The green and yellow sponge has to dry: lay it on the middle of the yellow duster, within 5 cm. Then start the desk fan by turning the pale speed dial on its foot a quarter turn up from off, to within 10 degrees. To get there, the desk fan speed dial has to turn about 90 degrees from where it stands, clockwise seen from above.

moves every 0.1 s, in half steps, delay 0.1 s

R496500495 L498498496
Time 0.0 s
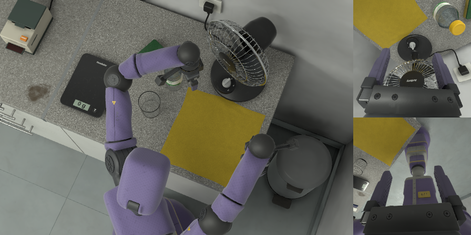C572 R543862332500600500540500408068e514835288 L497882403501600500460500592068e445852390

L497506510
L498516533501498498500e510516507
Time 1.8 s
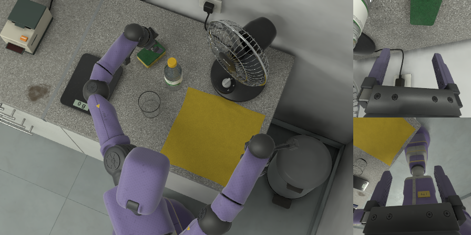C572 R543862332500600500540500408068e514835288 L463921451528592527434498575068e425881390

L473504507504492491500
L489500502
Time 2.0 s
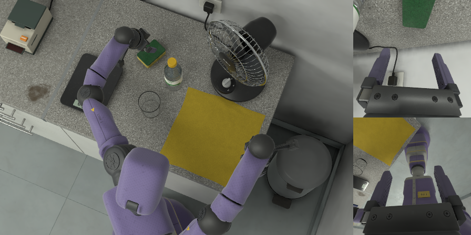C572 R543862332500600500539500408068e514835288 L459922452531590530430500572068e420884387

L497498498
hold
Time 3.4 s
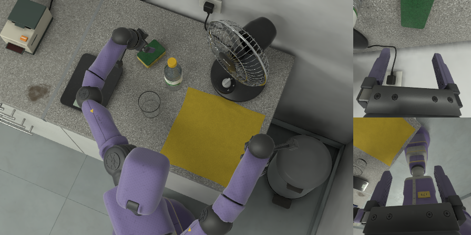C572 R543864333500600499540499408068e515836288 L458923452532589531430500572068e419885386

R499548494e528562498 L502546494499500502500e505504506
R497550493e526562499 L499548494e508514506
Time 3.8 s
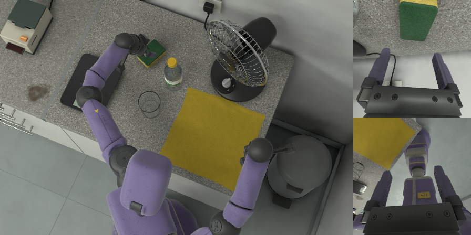C572 R543874332500600500540500408068e521848285 L458934452531590531430500572068e418886387

Re502532514 Le506506502
hold
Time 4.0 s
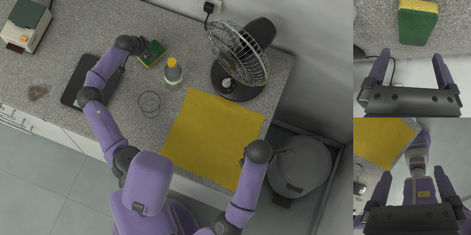C572 R543877332500600500540500408068e523854286 L458936452531590531430500572068e418888386

L498498496
hold
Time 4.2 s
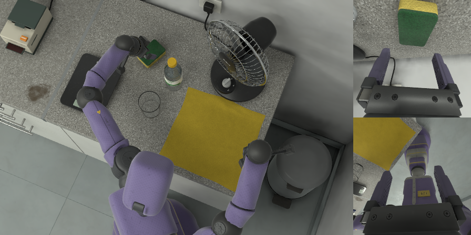C572 R543876332500600500540500408068e523855286 L458936452531590531430500572068e418887386

hold
L500522503501500498500
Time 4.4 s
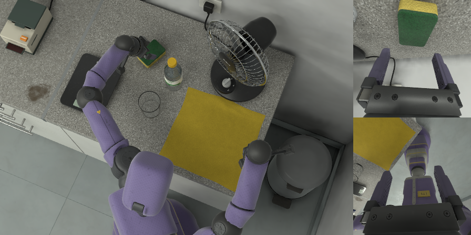C572 R543876332500600500540500408068e523855286 L458936452531590531430500572068e419887386

L504544508
L506552509
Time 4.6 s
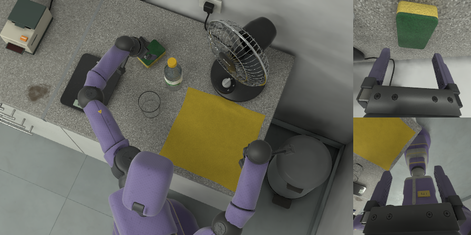C572 R543876332500600500540500408068e523855286 L459940453532590531430500572068e419888387

L505552506
L506544505
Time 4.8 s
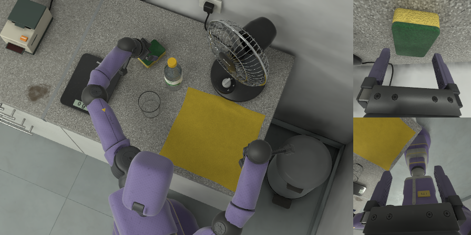C572 R543876332500600500540500408068e523855286 L459946454532590531430500572068e422889388

L506534502500498500496
L503524500
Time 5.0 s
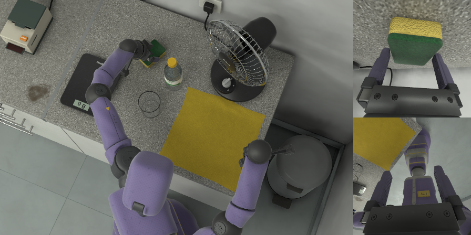C572 R543876332500600500540500408068e523855286 L460951455532590531430500571068e425891390

L501514498500500500496
L501506496
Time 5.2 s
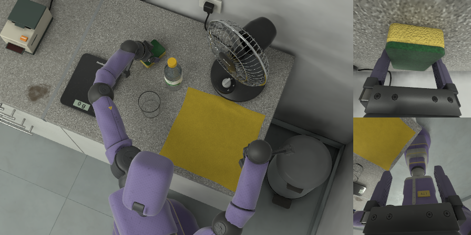C572 R543876332500600500540500408068e523855286 L461953456532590531430500571061e426892391

L501504496500500500496
hold
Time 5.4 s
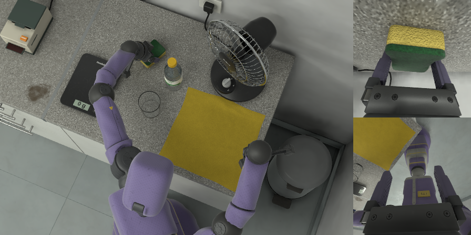C572 R543876332500600500540500408068e523855286 L461954455532589531430501571058e427892391

L500500497500500500496
L501496496
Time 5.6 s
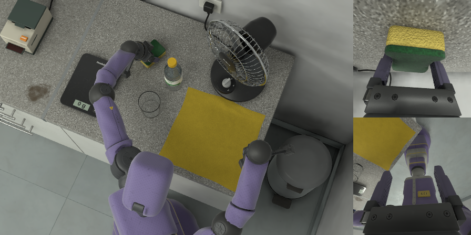C572 R543876332500600500540500408068e523855286 L461954456532589531430501571055e427892391

L499490494500500500496
L500468493
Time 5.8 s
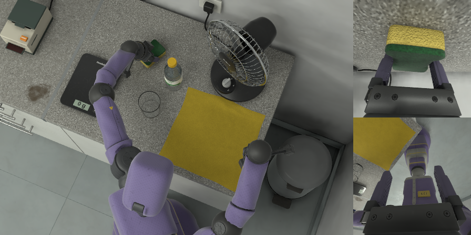C572 R543877332500600500540500408068e523855286 L461954456532589531429501571053e427892391

L504448491500500500496
L506440485
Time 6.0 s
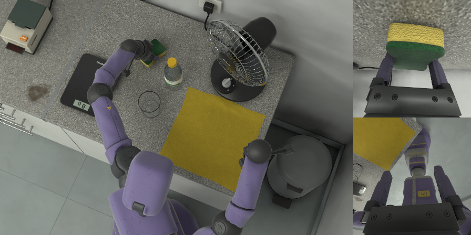C572 R543877333500600499540500408068e523855286 L461950455532589531430501571050e426891390

L508444481500500500496
L507466487
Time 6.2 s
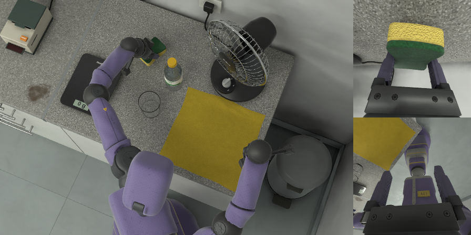C572 R543876332500600500540500408068e523855286 L462943454532590531430500571048e423889389

L502488494500500500496
hold
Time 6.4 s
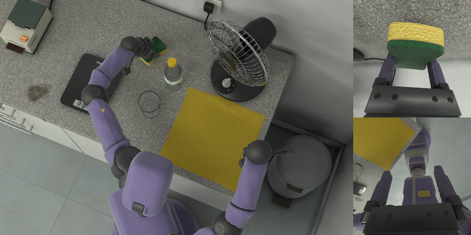C572 R543876332500600500540500408068e523855286 L462940453532590531429500571046e422889388

L500498497500500500496
hold
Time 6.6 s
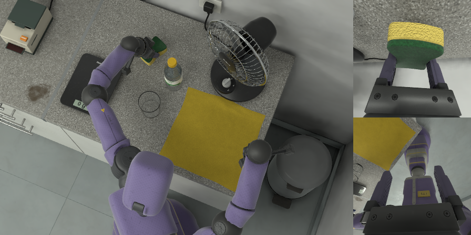C572 R543877332500600500540500408068e523855286 L463940453532590531429500571044e422889388

L497496493501502498496
L488482476501506498500
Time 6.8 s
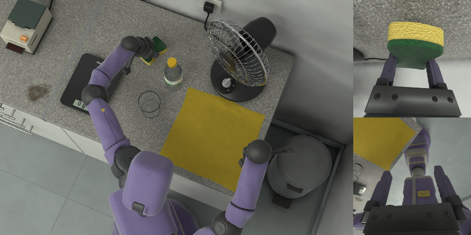C572 R543876332500600500540500408068e523855286 L463940453532590531430500571042e422889389

L476466455500512500496
L470448436500518500500
